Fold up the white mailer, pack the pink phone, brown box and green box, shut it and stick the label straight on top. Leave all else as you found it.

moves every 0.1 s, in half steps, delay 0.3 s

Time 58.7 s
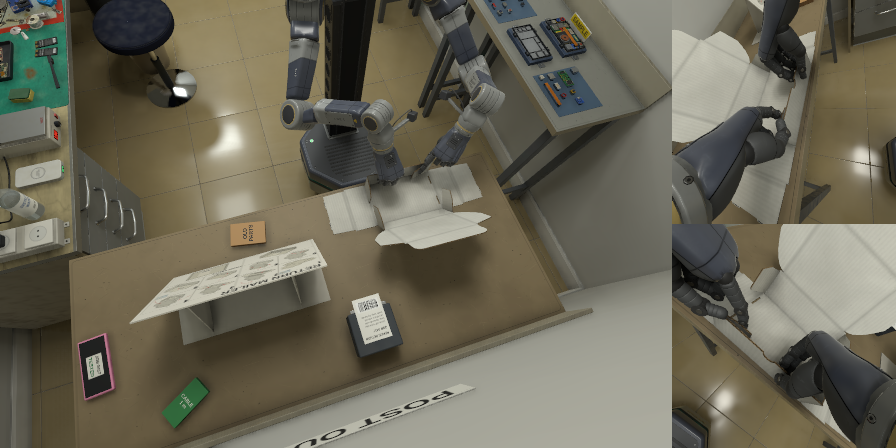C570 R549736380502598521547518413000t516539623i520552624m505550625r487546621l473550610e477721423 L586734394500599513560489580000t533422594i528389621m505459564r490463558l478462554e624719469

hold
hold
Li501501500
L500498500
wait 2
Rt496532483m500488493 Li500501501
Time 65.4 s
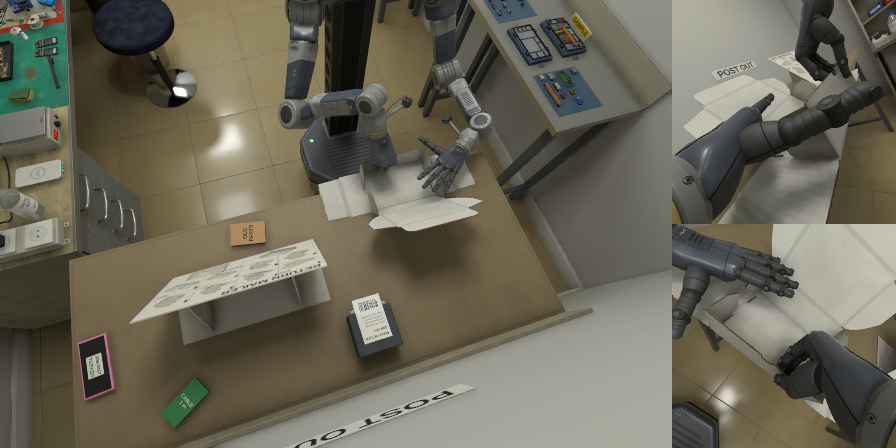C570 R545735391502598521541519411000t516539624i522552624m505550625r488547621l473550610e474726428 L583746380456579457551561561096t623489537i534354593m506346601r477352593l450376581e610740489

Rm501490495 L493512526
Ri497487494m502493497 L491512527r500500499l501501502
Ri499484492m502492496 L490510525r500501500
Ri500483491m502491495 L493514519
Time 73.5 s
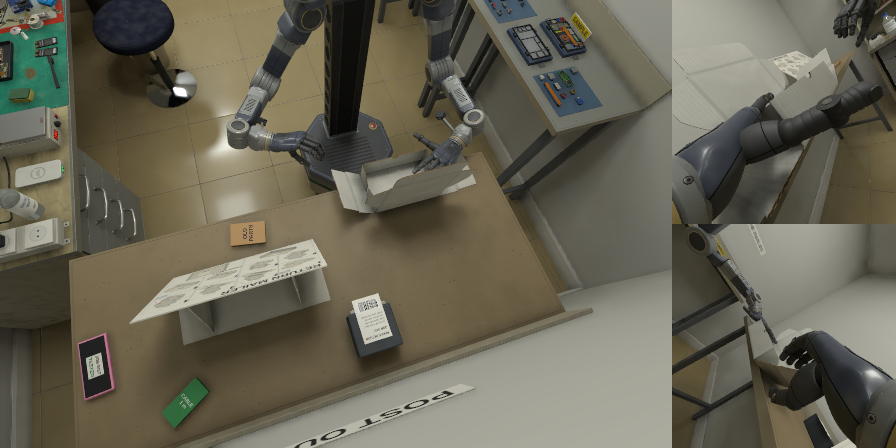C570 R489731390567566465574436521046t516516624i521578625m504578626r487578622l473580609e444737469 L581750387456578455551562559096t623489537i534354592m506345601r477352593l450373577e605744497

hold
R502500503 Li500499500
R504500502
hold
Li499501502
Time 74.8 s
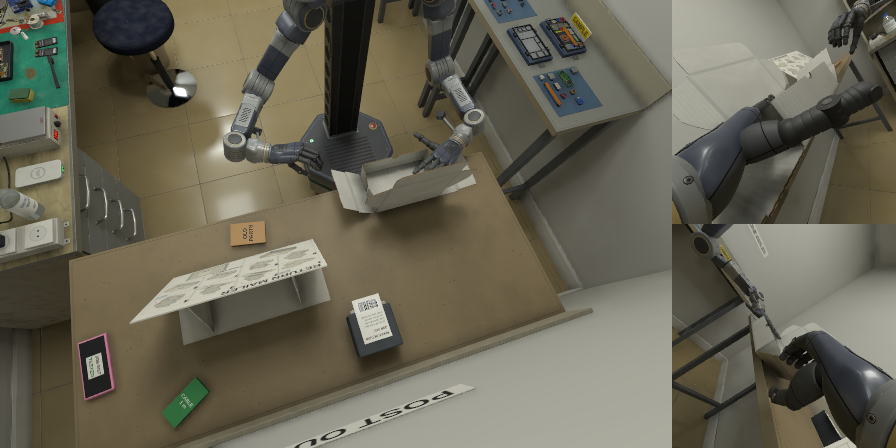C570 R488733380566571474575438522046t516516624i521578625m504578626r487578622l473580609e440731460 L581750387456578455551562560096t623489537i533356595m506345601r477352593l450373578e605744496

R559472474
R566462496
R570460513500500500500
R572462521e508506497
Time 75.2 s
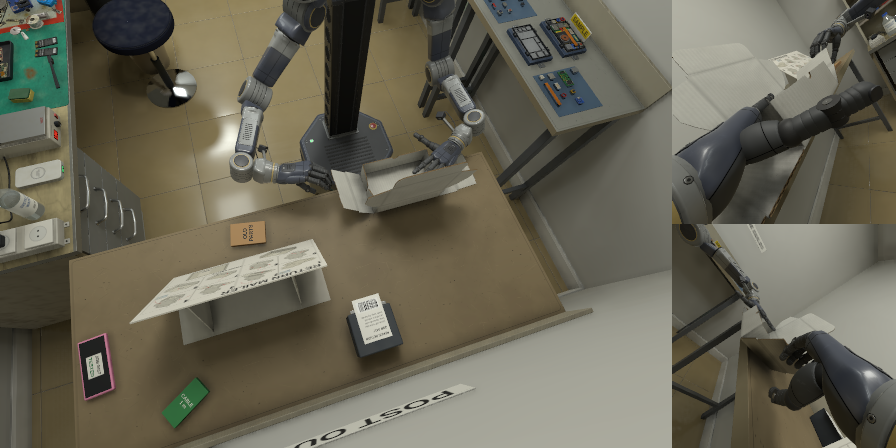C570 R496731366566571476575438523046t516516624i521578625m504578626r487578622l473580609e440723444 L581750387456578455551562559096t623489537i534354593m506345601r477352593l450374578e605744496

R573474518e510504496
R572484509m500500499
R569498501499500503500 Ll500503504
R567508498497500507500
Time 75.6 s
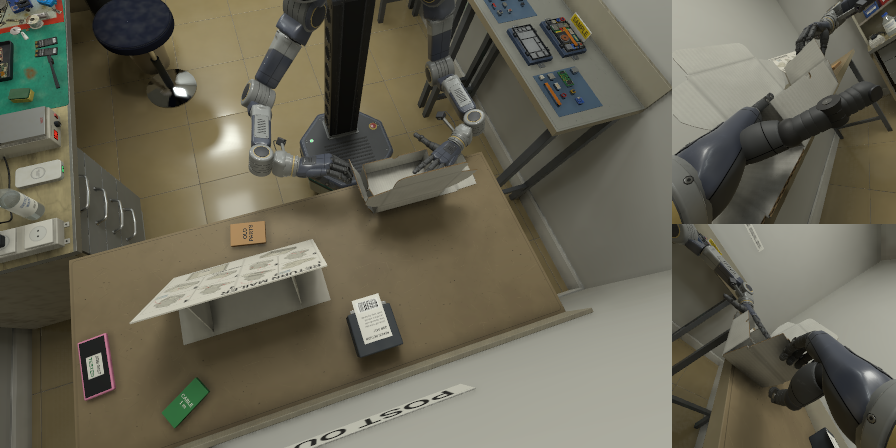C570 R511723368566571476575438523046t516516624i521578625m504578626r487578622l473580609e443724442 L581750387456578455551562559096t623489537i534353592m506345601r477352593l450374578e605744496

R558518502493500516500 L498512504
R549524510492500524500e500488486 L497508507
R535526511491500531500i500502500 L498506508
R521526508489500535500i500503500 L496504509
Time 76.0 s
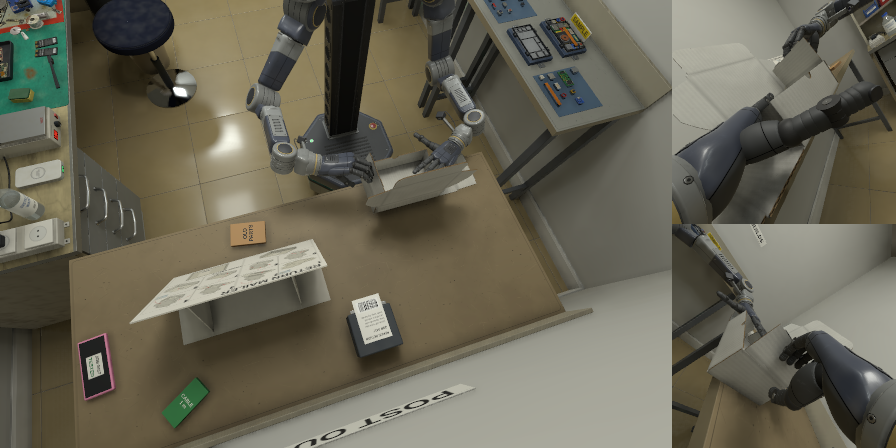C570 R527724369561575474579444524046t516516624i521576625m504578625r487578622l473580609e447724438 L581750387456578455551562559096t623489537i534353592m506345601r477352593l450374578e605744497

R512528504489500535500 L496502509
R507536503490500537500 L496500509
R504542502494500535500m500500501 Li500501501
R502542503494500532500e498474478
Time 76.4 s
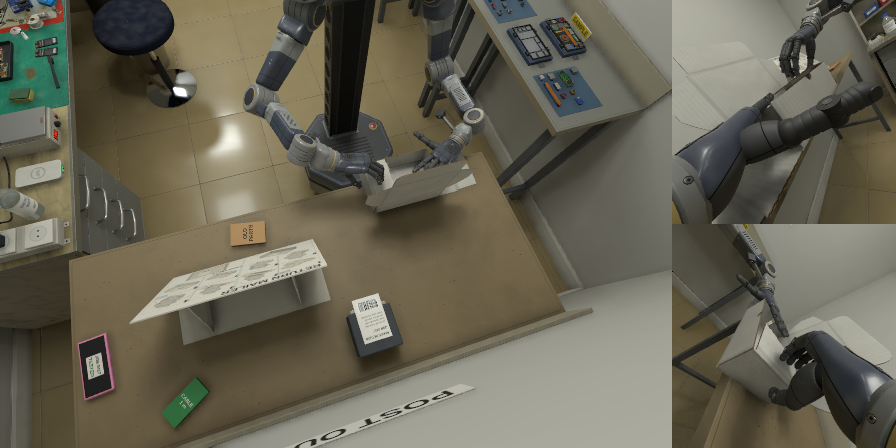C570 R532730370541585468590466527047t516516624i520578625m504578625r487578622l473580609e446719434 L581749388456578456551562560096t623489537i534353592m506345601r477352593l450375579e605744497

R499544503498500530500i501498501
R499542503499500524500i501497501
R498526501500500514500
Ri501497500
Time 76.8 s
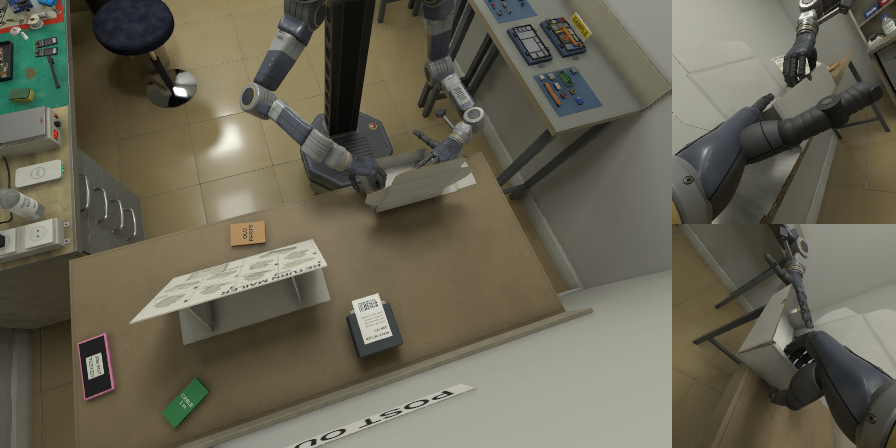C570 R532739370520591465595490529048t516516624i521581625m504578626r487578622l473580609e446714430 L581749389456578456551562560096t623489537i534354593m506345601r477352593l450376580e605744498

Ri500496499m500499499
hold
R498502501t499503500i500498500r500497500l500497500
R502500503t499505500i500499500r500495500l500495500
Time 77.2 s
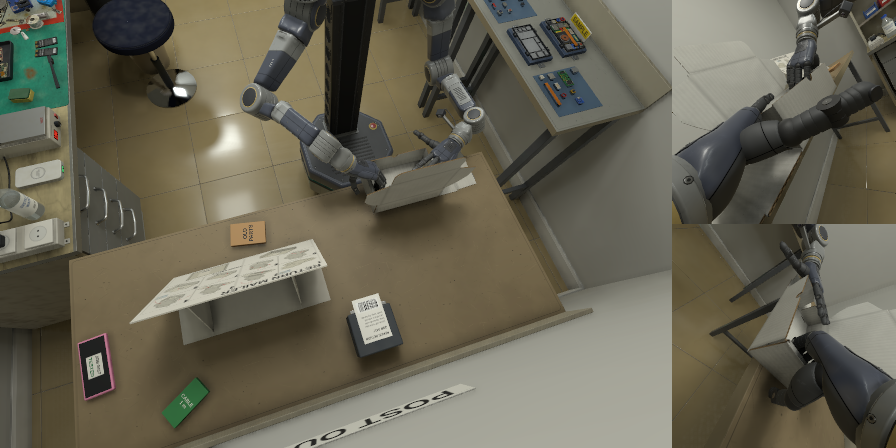C570 R532742370514593465596496529048t516516624i522580626m504579626r487578622l473580609e446713429 L581749389456578456551562560096t623489537i534354593m506345601r477352593l450376580e605744498

R507500503i499500500m500500501r500495500l500495500
R509498504500498500500t500504500r500495500l500495500
R509498504t500504500r500499500l500495500
R509498504r500501500l500495500
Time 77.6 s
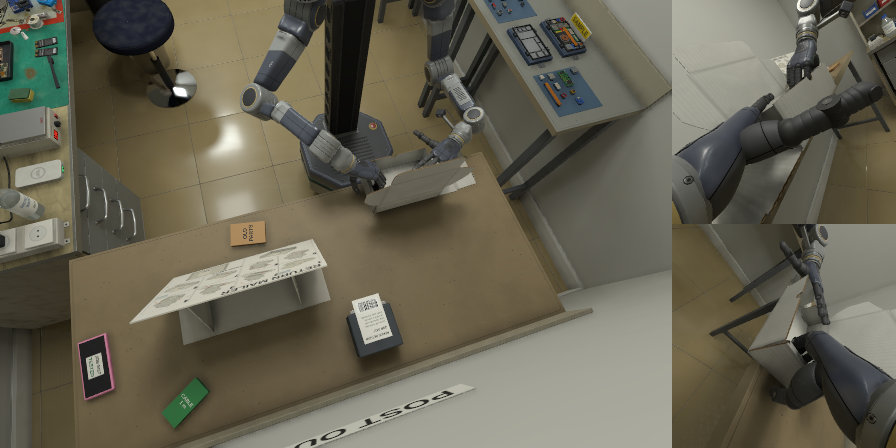C570 R532743370514593465596496528044t515520624i521579626m504578625r487574622l473576609e446713429 L581749389456578456551562560096t623489537i534354593m506345601r477352593l450375580e604744498

R507500503t500503500i501500500l500495500
R501498502501500497500t500504500l500495500
R497498499501500494500l500495500
R494500499501500494500t500504500l500495500
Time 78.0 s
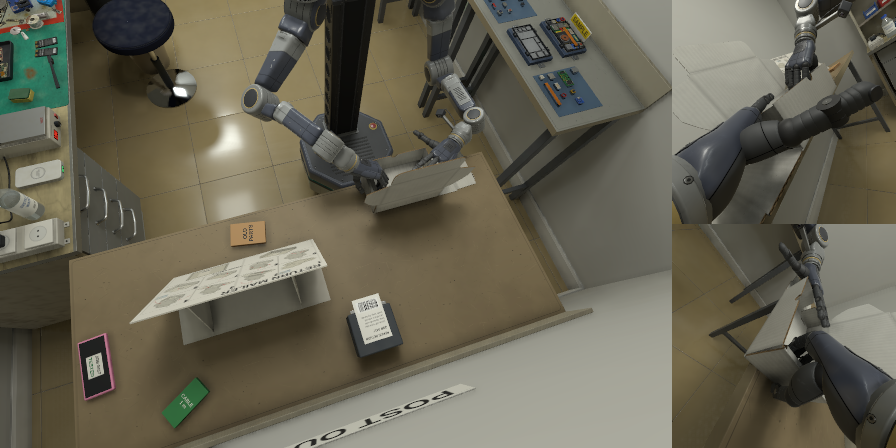C570 R534742371514593465596496529040t515524624i520580625m504578626r487573622l472570609e448713428 L581749389456578456551562560096t623489537i534354593m506345600r477352593l450375580e604744498

R493500500501500494500t500504500l500495500
R493498500501500494500l500495500
R496498500503500493500t500504500l501500500
R494498499503500493500t500505499i500497500m500497499r500499500l501512500 Li499500500
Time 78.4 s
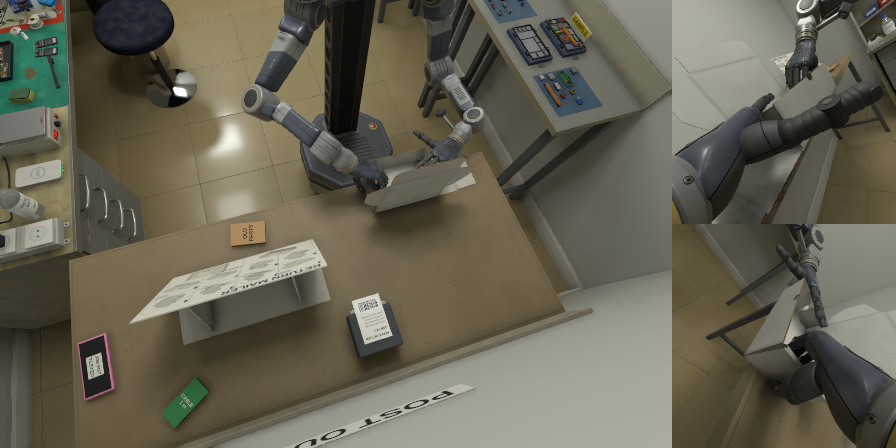C570 R534742371518592466595492529037t515528624i521581625m504578626r487574622l472564609e447714429 L581749389456578456551562560096t623489537i534354593m506345600r477352593l450375580e604744498

R494500499501500494500t502519493i499489499m500493498r500497499
R496500500501502494500t504531486i499481497m500489497r500496499
R497498502501500494500t504532484i499481496m500489497l500501499 Li501500500
R499502503498500504500t504528486i500482495m500489497r501495499l500500499
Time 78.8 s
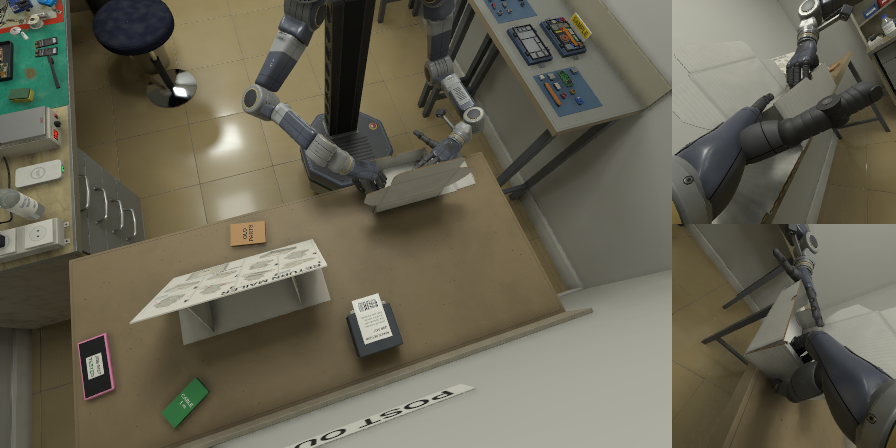C570 R533742370522592468595488530032t515532624i521580626m504577625r487574622l473571610e447716430 L581749389456578456551562560096t623489537i533354593m506345600r477352593l450375580e604744498

R504508502492500514500t504527487r501494499l500499500
R505510504488500519500i500482495m500489497l500498500
R505514504489502521500t503528486i499483496 Li499500500
R505514504493500516500t503529486m501492499r500497500e500486488
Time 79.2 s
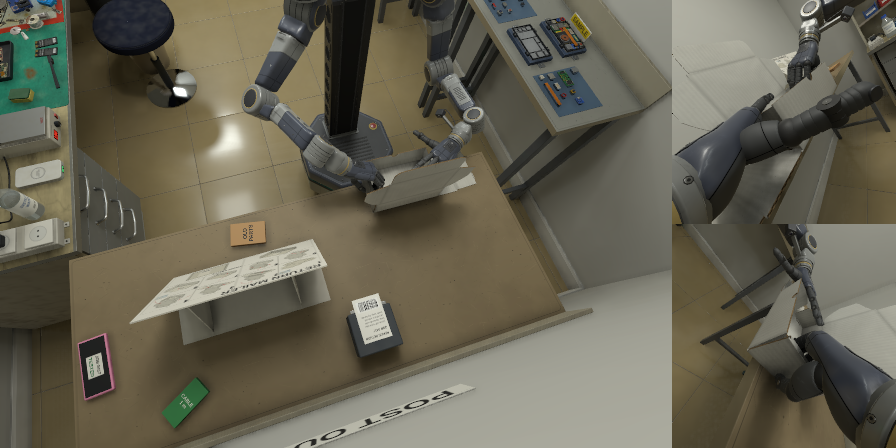C570 R532743370521592467595489529019t516539622i521573625m504572624r488571621l473575609e447717431 L581749389456578456551562560096t623489537i534354593m506345600r477352593l450376580e604744498

Rr500497500l499498500e500492493
hold
hold
Rt503530485l500498500 Li501500501
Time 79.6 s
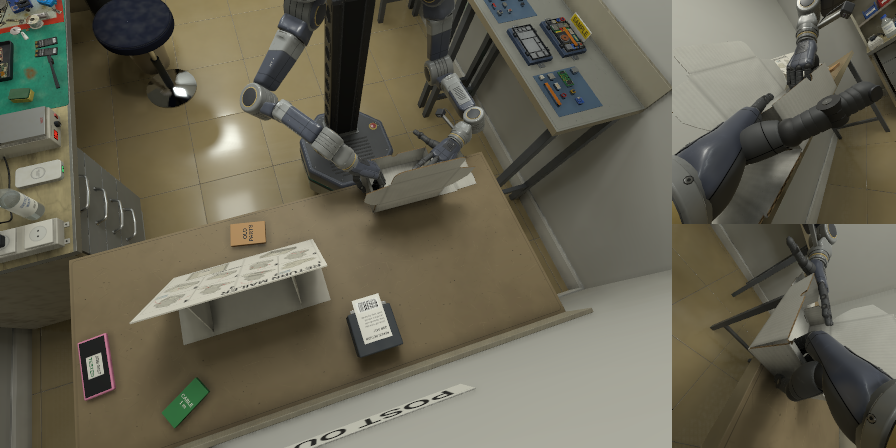C570 R532743370512591460596501530017t516538623i520571624m504569624r488567621l473572609e446713429 L581749389456578456551562560096t623489537i533354593m506345600r477352593l450376580e604744498

hold
hold
Rl500501500
Li499500500
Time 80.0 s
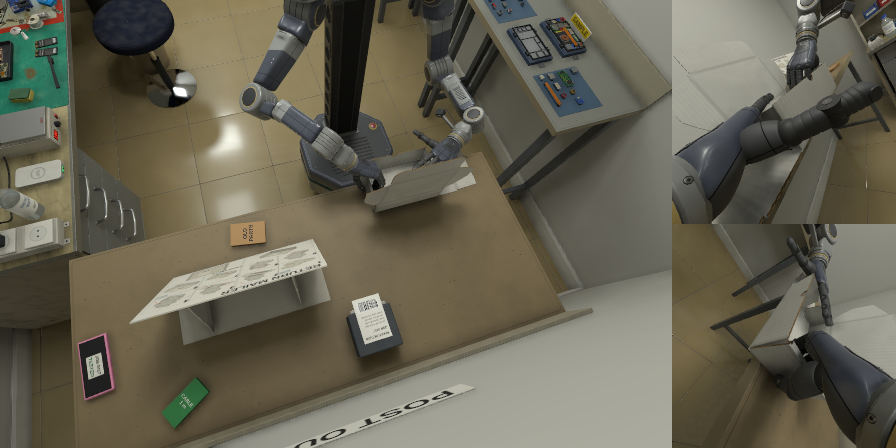C570 R532743370512591460595501530016t516539623i520570624m504569624r488567621l472570609e446713429 L581749389456578456551562560096t623489537i533354593m506345600r477352593l450376580e604744498

hold
hold
hold
R504516502 Li501500500
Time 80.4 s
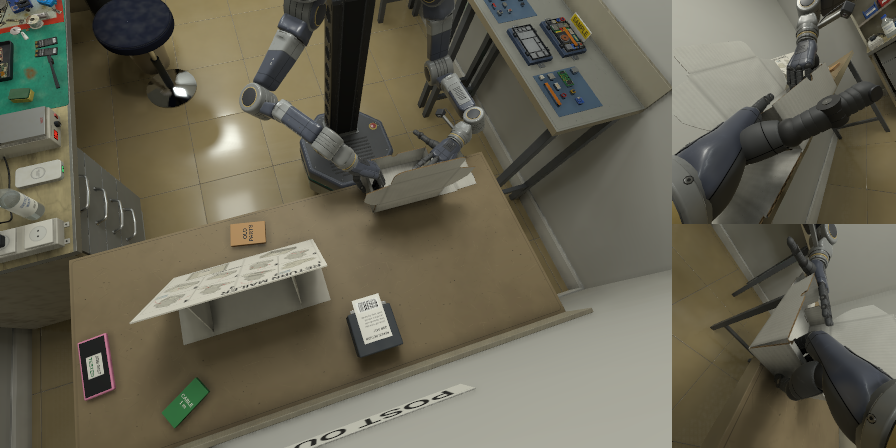C570 R532743370512591460595501530016t516539623i520570624m504569624r488567621l472571609e446713429 L581749389456578456551562560096t623489537i533354593m506345600r477352593l450376581e605744497

Rt502529485i501486497m500494499l500499500 Ll500500501
R504512502503500501500
R501506502505500497500 Li499501501
R501498502506500494500
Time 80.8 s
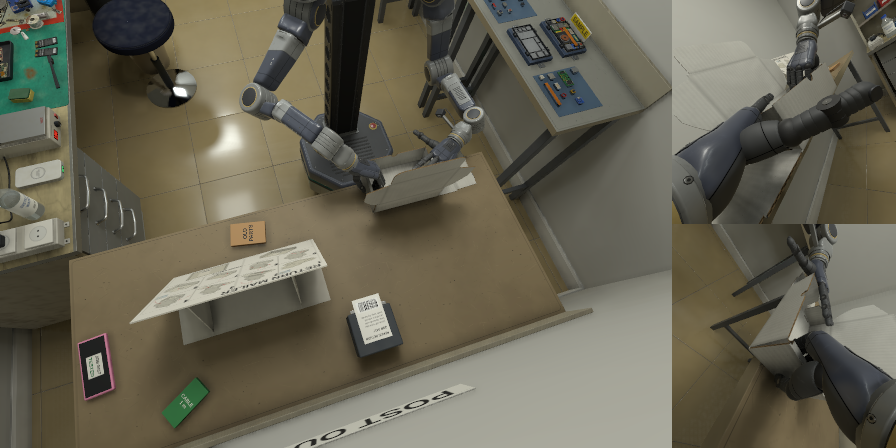C570 R532743370512591460596501530015t516539623i520570624m504569624r488567621l472571609e446713429 L581749389456578456551562560096t623489537i533353593m506345600r477352593l450376581e605744497

R501494502506500491500t502530485i499485497m500493499r500495499l500498500
R504490502505500492500t501529485m500492498 Li500499499
R502492503i499486496r500495498l500498500
Rt502525487i500487496m501492498r500494498l500498500 Ll501501502
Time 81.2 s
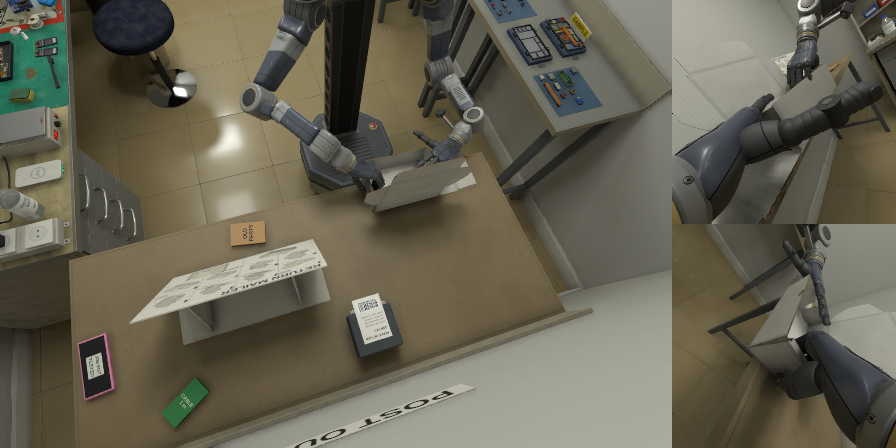C570 R532743370515592463595496530012t516541622i521568624m504568624r488567621l473570609e446714429 L581749389456578456551562560096t623489537i533354593m506344600r477352593l450375580e605744498

Li500501501
Rl500498500
Rt502525487
Rm500493498l500498500
Rm500492498r501494498
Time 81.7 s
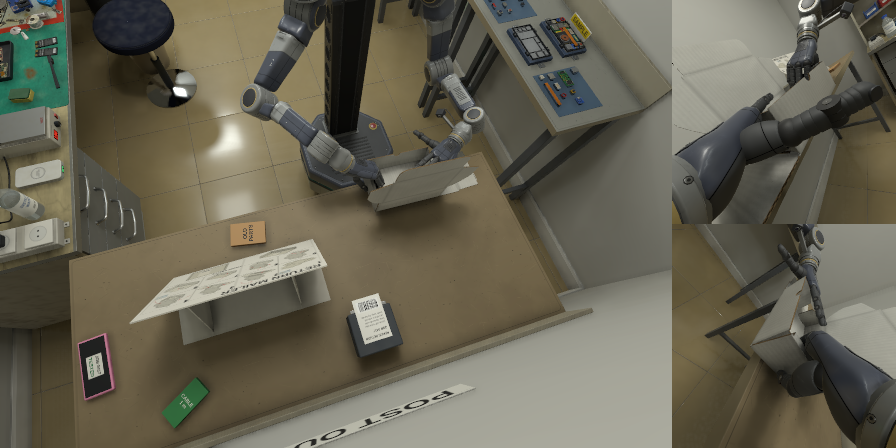C570 R532742370518592464595493530004t515545621i521564624m504565624r487565620l473567609e446715430 L581749389456578456551562560096t623489537i533353593m506344600r477352593l450375580e604744498

Ri500487496
R502500503l500498500
R504506502498502504500i499488496
R504512502495502508500
R504512502495500510500
R502512503494500509500t502527486i500487496m500492497l501498500
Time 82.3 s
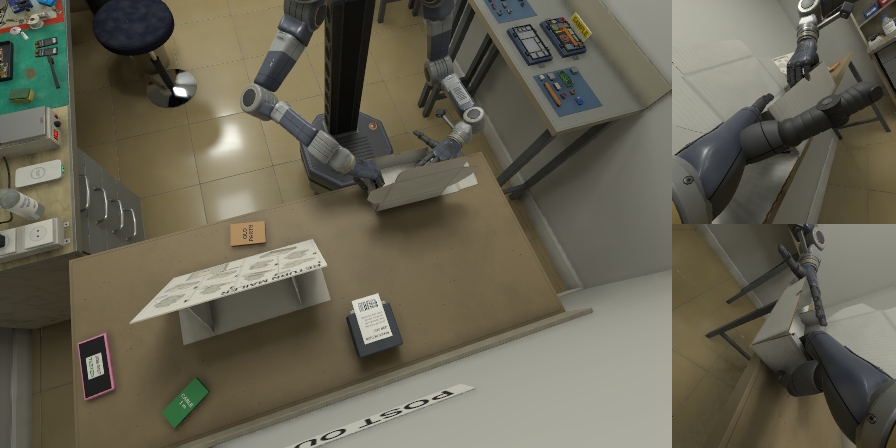C570 R532742370517592464595494529004t515545622i522563624m504564625r488565620l472566609e446714430 L581749389456578456551562560096t623489537i533354593m506344599r477352593l450375580e604744498

Ll500501501
R501512502499500503500
Li501500500
Li501500501
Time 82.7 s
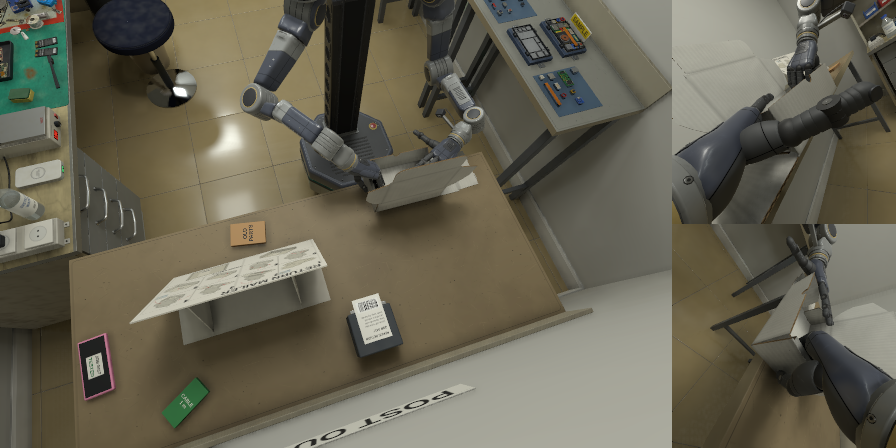C570 R532743370512591460596501529004t515545622i521563624m504564624r488564620l473564609e447714429 L581749389456578456551562560096t623489537i533354593m506344599r477352593l450375580e604744498

hold
L502494503i500501501
L510456515499500498500
L520426532493502493500i501499499l501499499
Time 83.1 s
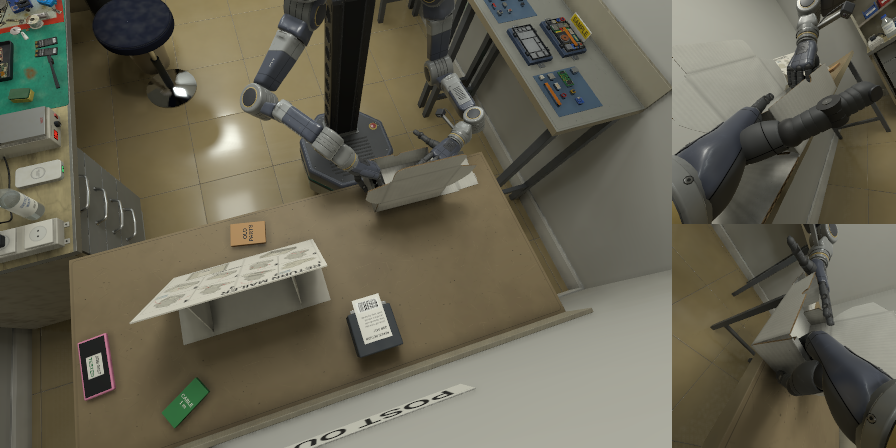C570 R532743370511591460596501529004t515545622i521563624m504564624r488564620l473564609e447714429 L581749389456578456551562560096t623489537i534354593m506344599r477352593l450376582e604744498

L535432559482506483500
L545454578472508475500
L547466586470508471500
L546478584469508470500
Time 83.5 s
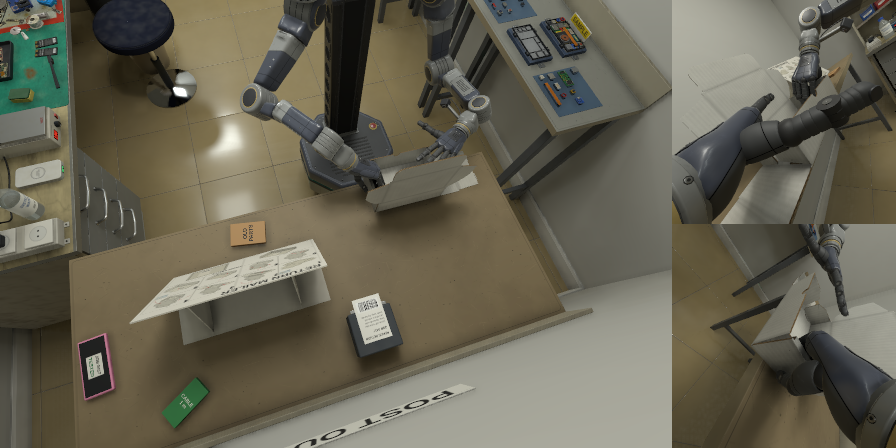C570 R532743370512591460596501529004t515545622i521563624m504564624r488564620l473564609e447714429 L584739394459578453554562556096t623489537i534354593m506344599r477352593l451377584e605744498

L541504576466510469500
Rt502526487l499499499 L533536560466510469500
L518572529471508473500
L506584506480506480500
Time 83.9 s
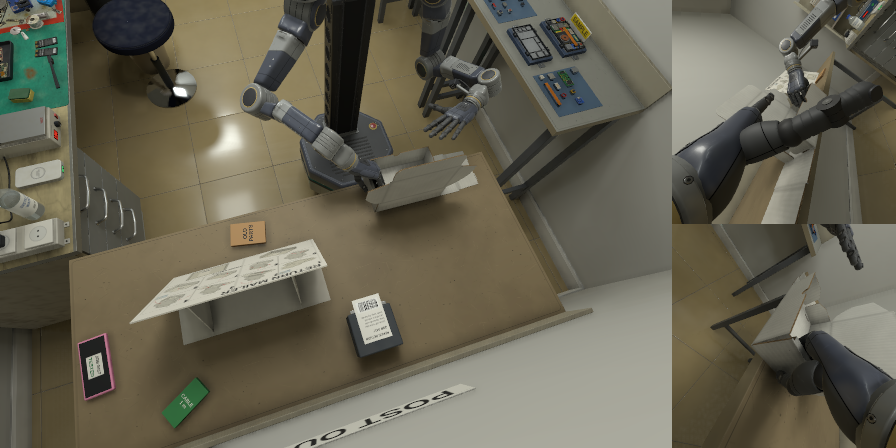C570 R532743370511591460596501529004t515545622i521563624m504564624r488564620l473564609e447714429 L596733413475571435573559536096t623489537i535354593m506344599r477352593l451377583e595748510

L500552500491504489500
L500516500
hold
hold
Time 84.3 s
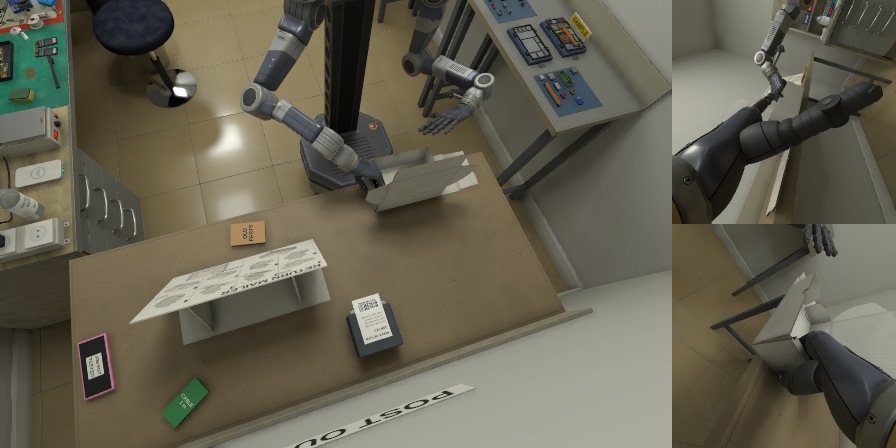C570 R532743370511591460596501529004t515545623i521563624m504564624r488564620l472564609e447714429 L598746417481563425582552524096t623489537i535354593m506344599r477352593l451377583e586749513

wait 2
Rl501499500 L503500501
hold
L503500501
hold
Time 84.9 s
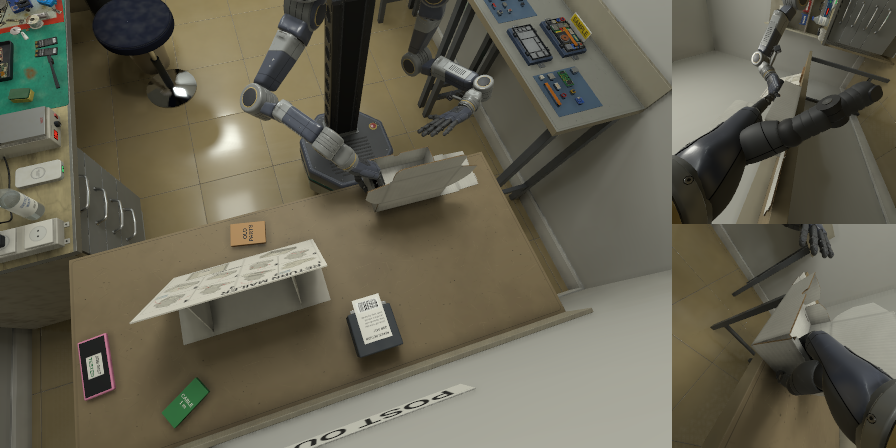C570 R532743370511591460596501529004t515545623i521563624m504564624r488564620l472564609e447714429 L598747416482564425582552523096t623489537i535354593m506344599r477352593l451377583e586749514

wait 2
Lt499503508i498503504m500500499
Lt486515536i494513515m500505506r501503504l500500499
Lt463523559i491522521m499525519r505514515l504503505
Lt435521565i490530523m498539522r508523521l511507510
Lt413509548i492527516m499539515r508529519l514513514
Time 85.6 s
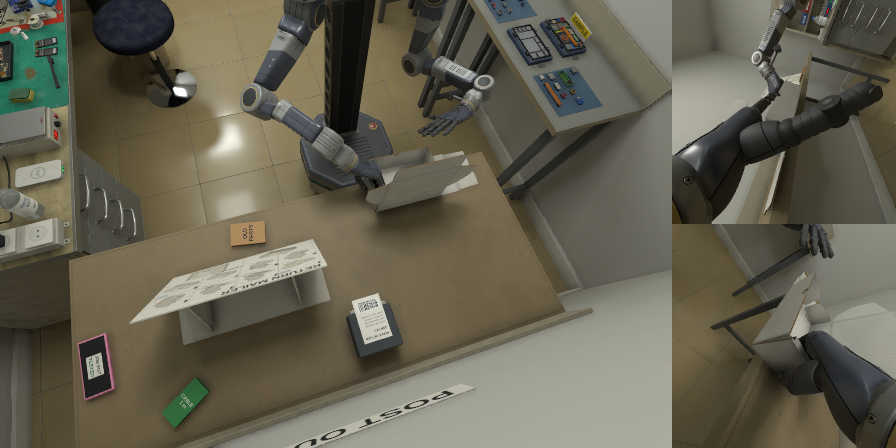C570 R532743370511591460596501529004t515545623i521563624m504564624r488564620l473564609e447714429 L599747416482564425582552523096t622491543i533356596m506345601r477352593l451377583e586749514

Lt435500524i496517509r505521512l513514513
Li499508503m500509501r503515507l509509507
Lt487497501i500503501r501510503l506505504
Lt492497501i500504501m500503500r500508501l504503502
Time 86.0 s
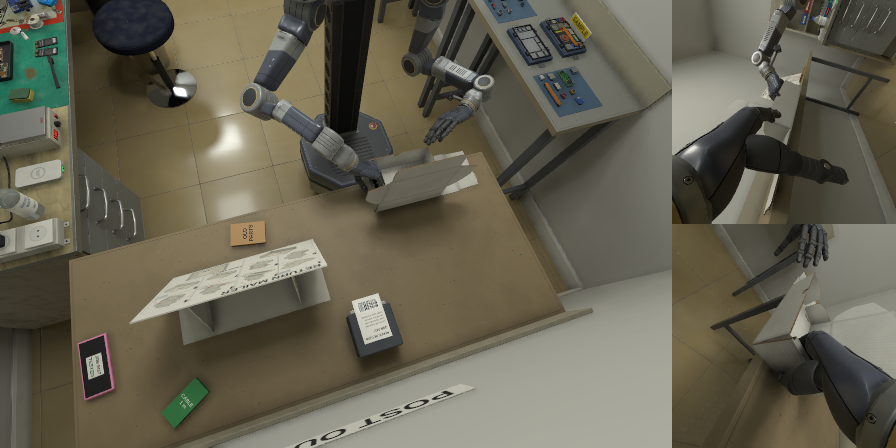C570 R532743370511591460596501529004t515545623i521563624m504564624r488564620l473564609e447714429 L598747416482564425582552523096t555517616i522386621m504384624r485376615l462385594e586749513

L507500484t495490501i500514501m500511500r500513500l502507504
L513504464t497484501i500516501m500512500r500513500l501508504
L518504453t499486500i500513500m500512500r500513500l500509504
Rt502525487l501498500 L520502452t500488500i500513500m500512500r500513500l500508503
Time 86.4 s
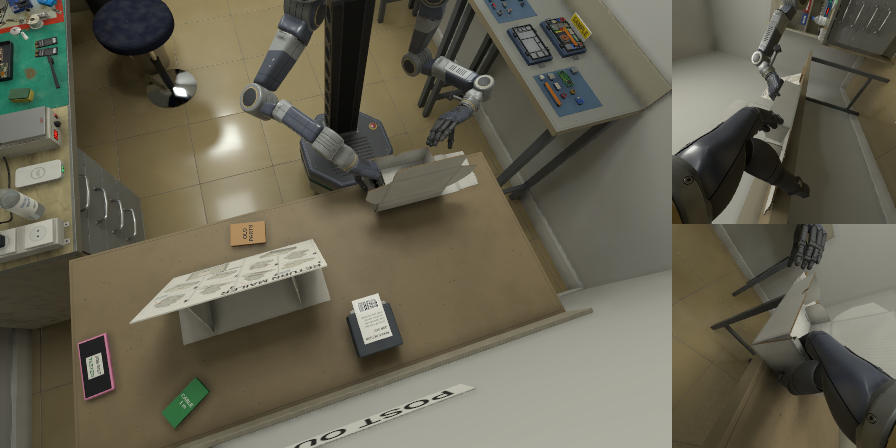C570 R532743370511591460596501529004t515545623i521563624m504564624r488564620l473564609e447714429 L598747416482564425582552523096t518512623i521395624m504394625r487394621l471396602e586749514

L517478468498498504500t500487500i500512500m500512500r500513500l500508503
L515450490494496509500t500493500i500506500m500512500r500511500l500510502
L509430499490496511500t500495500i500503500m500505500r500505500e518494498
L501422497490496514500t500502500m500504500r500503500
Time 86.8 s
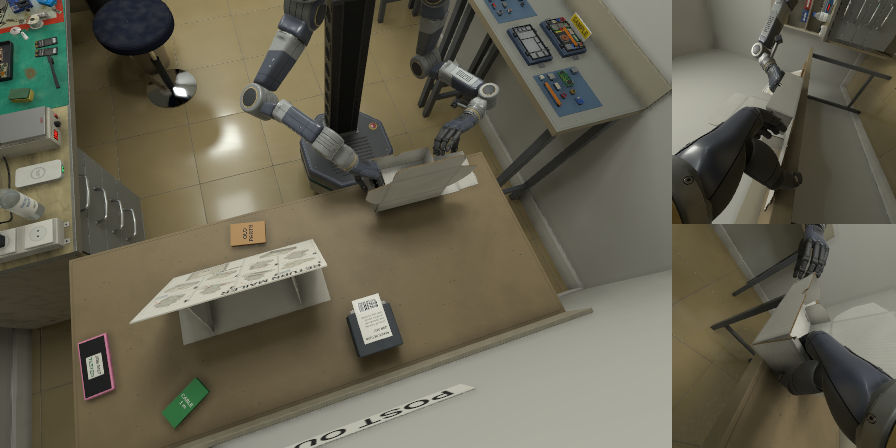C570 R532743370511591460596501529004t515545623i521563624m504564624r488564620l473563609e447714429 L602747407481564425582552523068t515495624i521414625m504410625r487411621l472407608e595748509

L493418493491496515500t500495500i500504500m499500500r500504500l500507500
Rt502526486r500496499l499502500 L484418486490496518500t500482498i500509499m500503499
L468424483494498513500t501470494i499514498m500506499
L445434480t499501500i500496500m500501500r500498500l500498500
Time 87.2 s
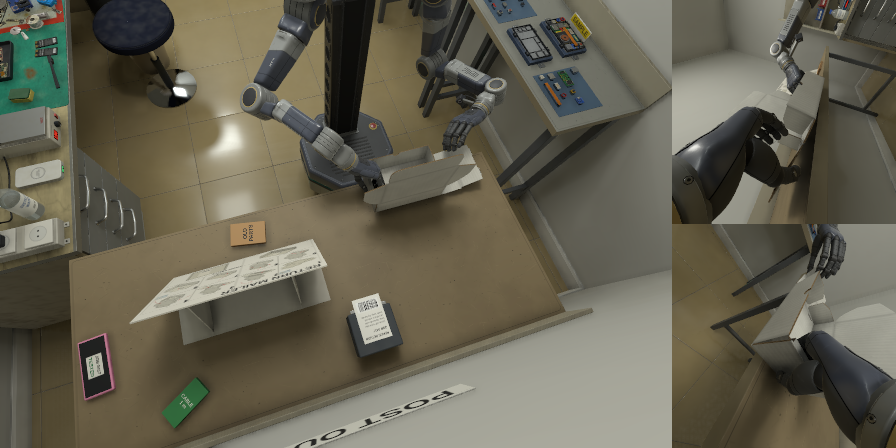C570 R532743370511591460596501529004t515544623i521563624m504563624r488562620l474562609e447713429 L603731405478557421576561522052t516488624i521422625m504420625r487421621l472417610e600746507

Rt501528485r500497499l500499500 L428448479500502500500t499512502i500491501
L422462478502502499500t499518502
L420476477502502496500t500510500
L417488477503502493500
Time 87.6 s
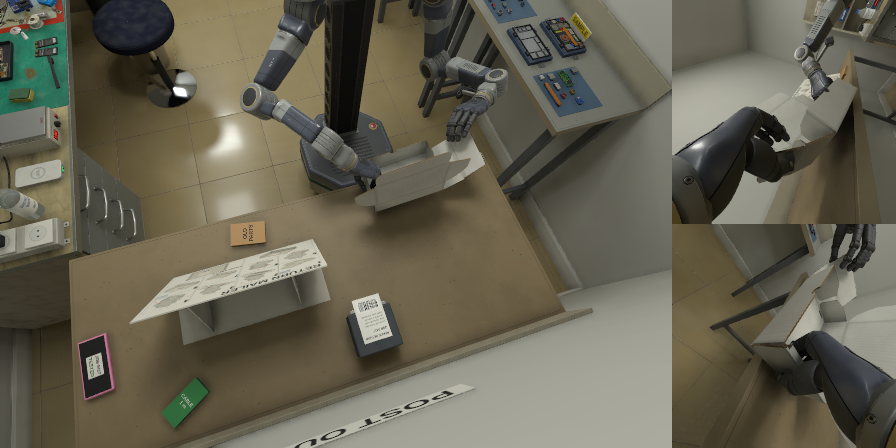C570 R532743370512591460596500529004t516543623i521562623m504562624r488560619l473564609e447714429 L594715401475553419571567521035t515476623i521428625m504423625r487423621l472421610e603745503

L425500479504502491500t501500500e507496481
L438508485502502492500t501497500e506496487
L463508490501500494500t501495500
L481508496t505490501
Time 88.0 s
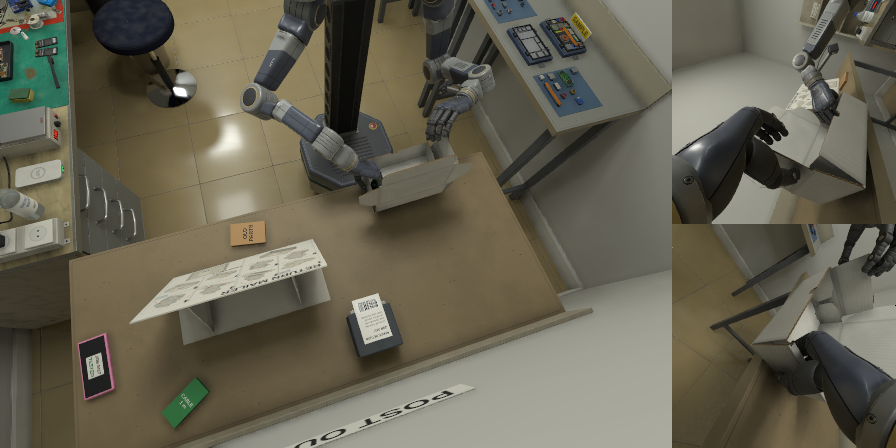C570 R532743370512591460596501529004t516543623i521562623m504562624r488560619l473562609e447713429 L579711396476555420574564522054t514491624i521422625m504422625r487422621l472420610e604745500

L509504504499502503500t508486501
L537502514498502508500t510484501
L571502531497502511500t510485500
L594504547499502510500t507489499
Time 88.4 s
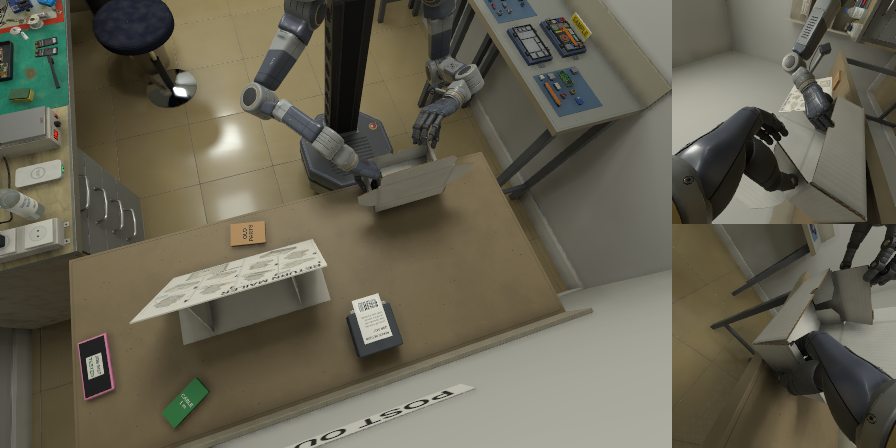C570 R532743370511591460596501529004t516543623i521562623m504561624r488560619l473562609e447713429 L572712394479558421577559523059t508496623i521422625m504422625r487422621l472420610e605744498

L593512569501504509500
L578524586504506507500t500497500
L570538586509508504500t498502500
Rt502526486i499488496r500496499 L571552576515512502500t496506500
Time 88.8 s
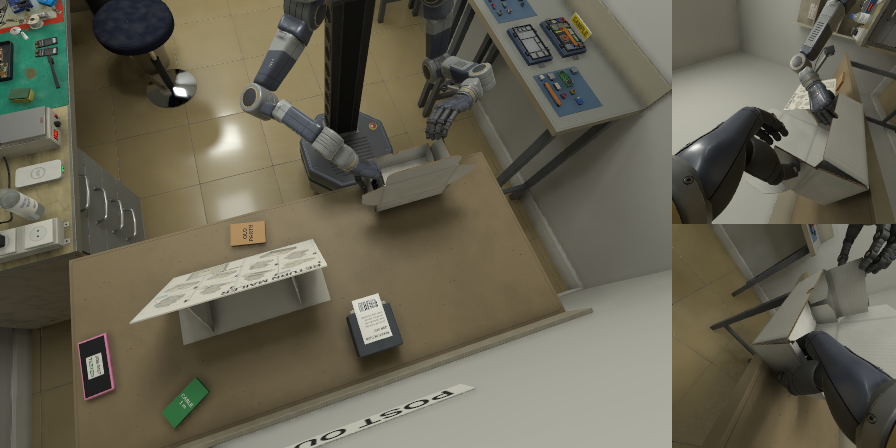C570 R532743370512591460596501529004t515544623i521562624m504562624r488561619l473562609e447714429 L584712400475556421574564522043t519480624i521422625m504422625r487422621l472420610e604745503

L579564559519516500500t496506500
L584570544521516499500
L562550527514512500500
L526520512
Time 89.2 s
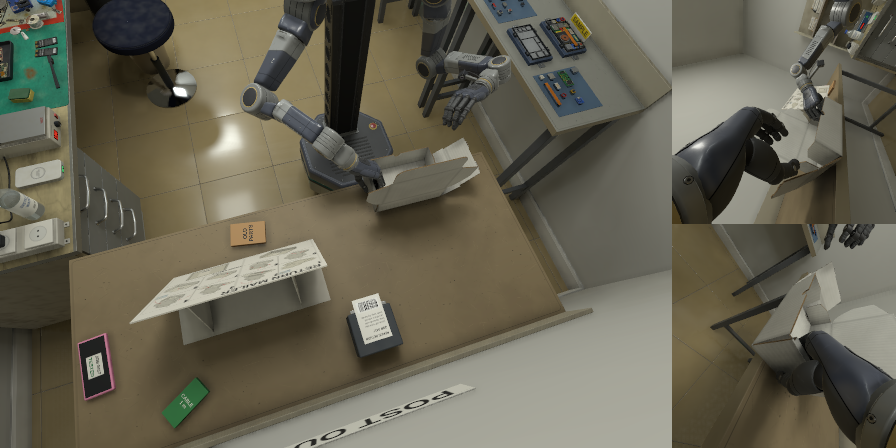C570 R532743370512591460596501530004t515545623i521563624m504563624r487563620l473563609e447713429 L600720418468559426573565521043t518480624i521422625m504422625r487422621l472420610e600747509

hold
L500500500502500499500
hold
hold
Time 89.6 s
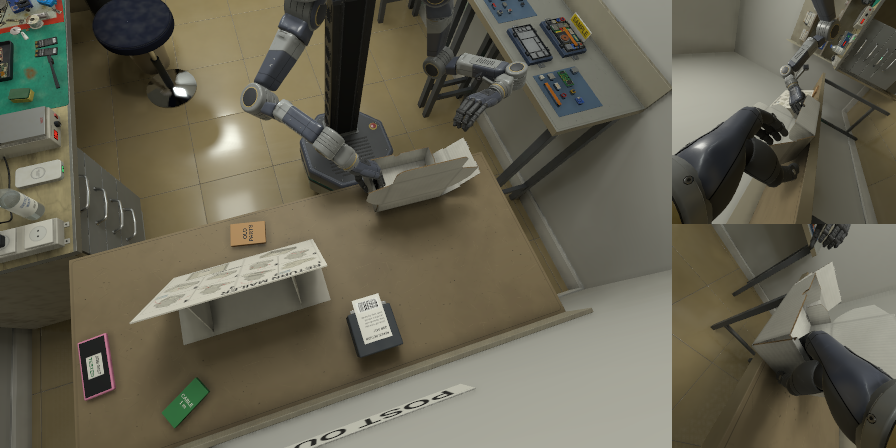C570 R532743370511591460596501530004t515545623i521563624m504563624r487563620l473563609e447713429 L612730424462566435574564521046t515484624i521422625m504422625r487422621l472420610e606745508

L514512484507504500500e532488494
L533528458514512500500
L540528437513512501500
L530516424507506500500
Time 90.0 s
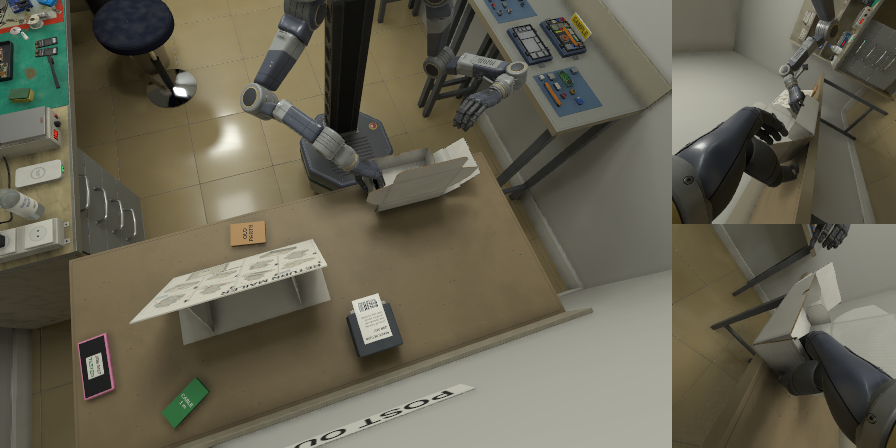C570 R532743370511591460596501530004t514545623i521563624m504563624r487563620l473563609e447713429 L612731424462567436575563521046t515484624i521422625m504422625r487422621l472420610e606745508

L513500423502502499500
L496488427
L477476441
L457464458
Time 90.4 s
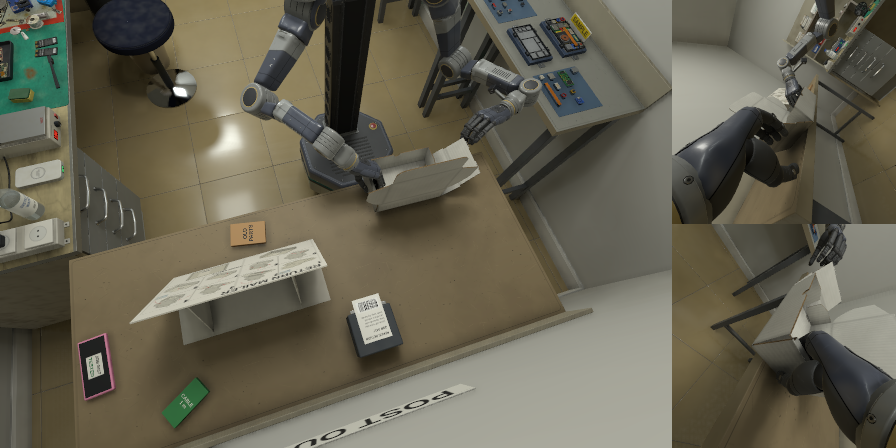C570 R532743370511591460596501530004t514545623i521563624m504563624r487563620l473563609e447713429 L620736410457571445576562521046t515484624i521422625m504422625r487422621l472420610e622736497

Rt502525487i500488496m501493498 L445456473
L441454481e495500492
L435460484e494502494
L433470483
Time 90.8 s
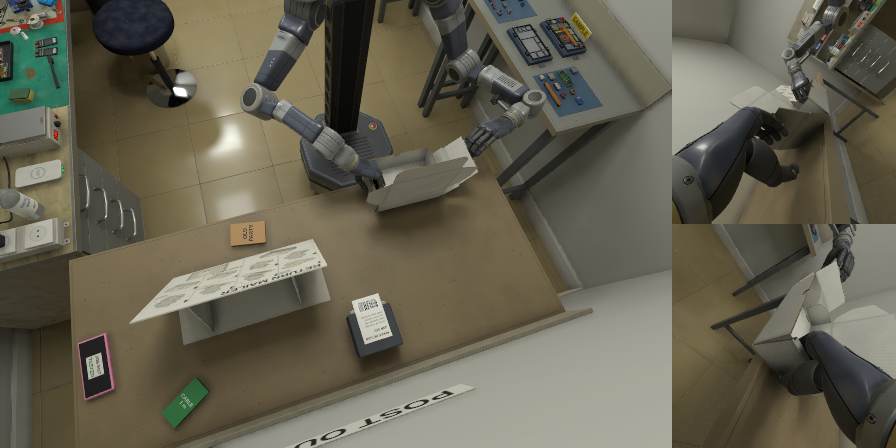C570 R532743370511591460596501530004t514545623i521563624m504563624r487563620l473563609e447713429 L615731399457571445576562521046t515484624i521422625m504422625r487422621l472420610e623734492

L436484474
L444496464
L449506464500500496500
L449512471503500489500
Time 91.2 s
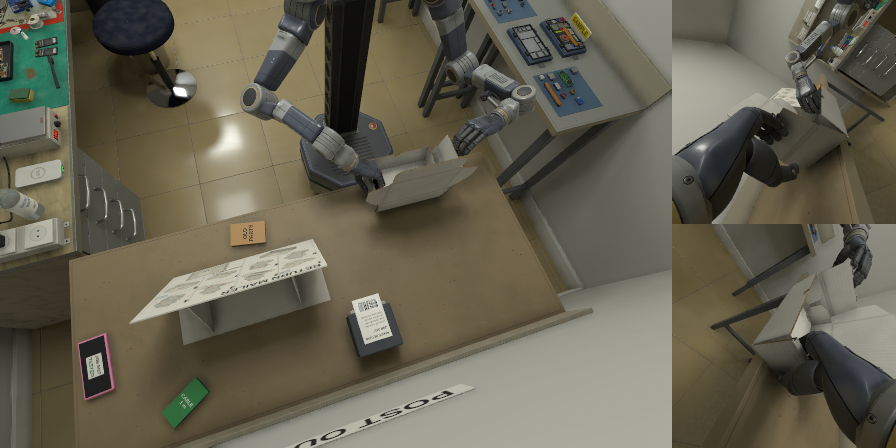C570 R532743370511591460596501529004t515545623i521563624m505563625r487563620l473563609e447714429 L601723394458572444576561521046t515484624i521422625m504422625r487422621l472420610e621734489

L454518479504500481500
L461524487507500474500
L474526493509500469500i501496501
L482526497509500466500i501496501
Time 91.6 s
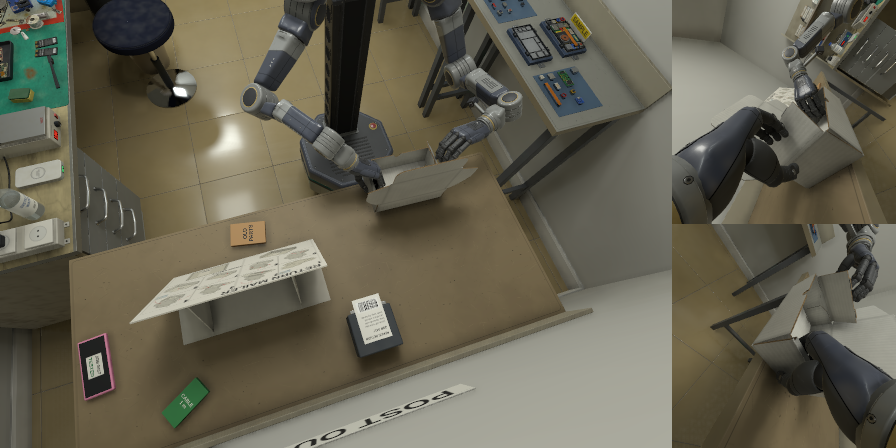C570 R532743370511591460596501529004t515545623i521563624m505563625r487563620l473563609e447714429 L590723387460574445578558522045t515484624i521425625m504422625r487422621l472420610e619733485

L490530499510500468500e516482485
L494534499510500468500
L499538498511500469500
L498540501512500471500
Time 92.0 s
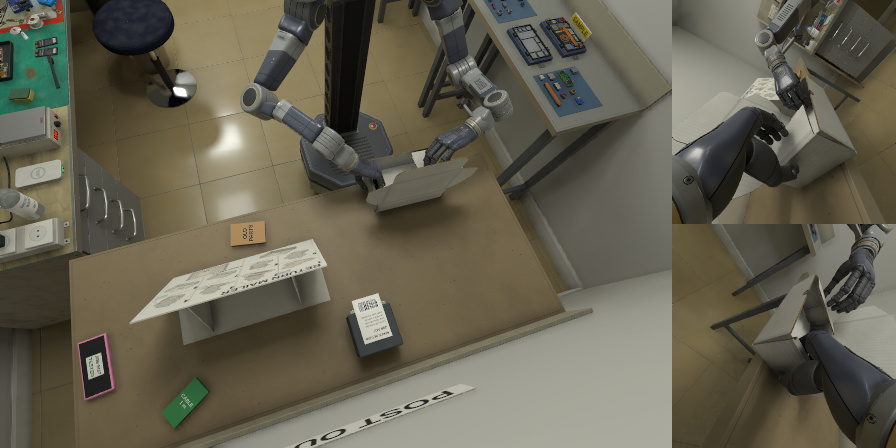C570 R532743370511591460596501529004t515545623i521563624m505563625r487563620l473563609e447714429 L584729385478584450589538525047t515484624i521422626m504422625r487422621l472420610e620731481

L498540501513500475500i500501500
L498540501512500481500i500502500
L499528503507500489500
L501510502503500493500i500503500
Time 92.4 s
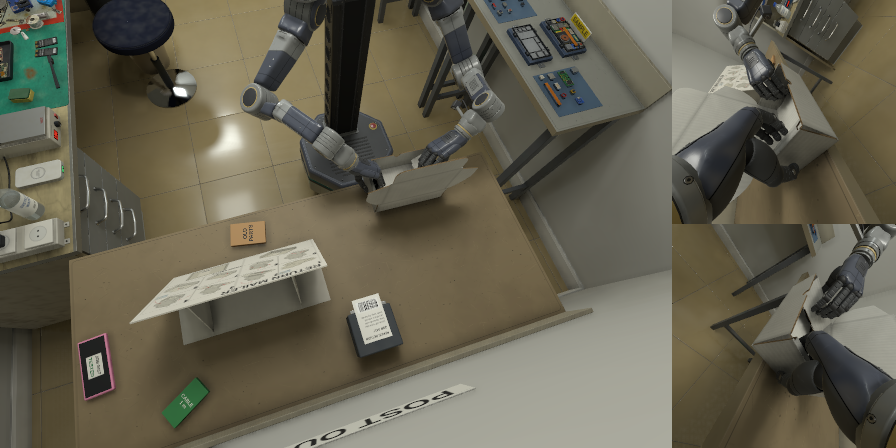C570 R532743370511591460596501529004t515545623i521563624m505563625r487563620l473563609e447714429 L584737385498591458595515527048t515484624i521420626m504422625r487422621l472420610e623727478

hold
Li500504499
Lt500499500i500502499m500501500r500501500
Lt500496501i500501500m500505501r500505500l500503500
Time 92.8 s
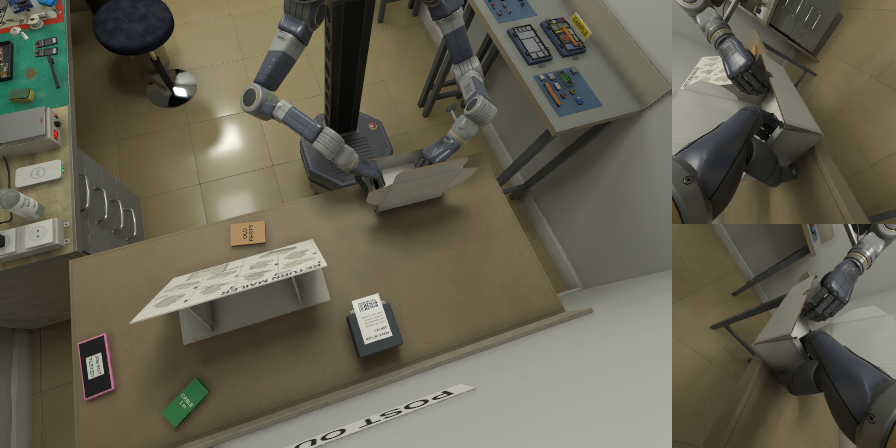C570 R532743370512591460596501529004t515545623i521563624m505563625r487563620l473563609e447714429 L584743386507593463596504527048t515484624i521420626m504422625r487422621l472420610e623726476

Li500500501m500504500
Lt500496500i500500501m500499500r500505500l500503500
Lt500495500i500500499r500505500l500503500
Lt500495500m500499500r500505500l500503500
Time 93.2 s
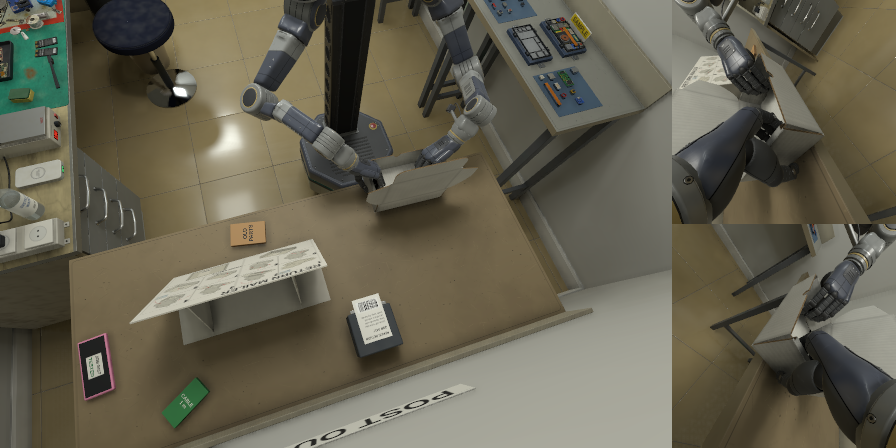C570 R532743370512591460596501529004t515545623i521563624m505563625r487563620l473563609e447714429 L584743386507593463596503527045t515482624i521420625m504424626r487425621l472422610e623726476

Lt500496500r500499500l500503500
Lt500496500r500499500l500504500
Rt503525487m500493497 Lt500495500i500500501l500504500
L500500500t500491498i500506500m500503499l501497500
